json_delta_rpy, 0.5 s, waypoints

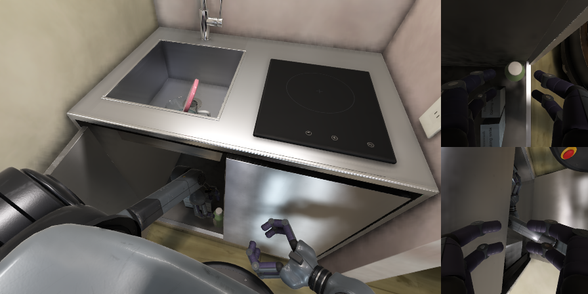R 334 26 566, 24 87 -43, -97 22 -11, 42, tips 22 -31 156, 22 30 156, -22 30 155, -22 -30 156. L 463 277 248, 10 -42 -90, -97 -23 0, 73, tips 22 46 176, 22 -46 176, -22 -46 176, -22 46 176. Camera 116 36 1238, 55 30 -78, 48 -88 0

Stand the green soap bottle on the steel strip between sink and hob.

{"right": {"position": {"x": 0.1, "y": 0.0, "z": -0.2}, "thumb": {"thumb_x": 0.0, "thumb_y": 0.6, "thumb_z": -0.3}, "index": {"index_x": 0.0, "index_y": 0.8, "index_z": 0.1}, "middle": {"middle_x": 0.0, "middle_y": -0.1, "middle_z": 0.1}, "ring": {"ring_x": 0.0, "ring_y": 0.4, "ring_z": 0.0}}, "left": {"position": {"x": 7.4, "y": -35.5, "z": -83.8}, "rotation": {"roll": 0.0, "pitch": 0.1, "yaw": 0.0}, "grip": 0.49, "thumb": {"thumb_x": 0.0, "thumb_y": -0.1, "thumb_z": 0.0}, "index": {"index_x": 0.0, "index_y": -0.7, "index_z": -0.1}, "middle": {"middle_x": 0.0, "middle_y": 0.0, "middle_z": 0.3}, "ring": {"ring_x": 0.0, "ring_y": 0.1, "ring_z": 0.3}}}
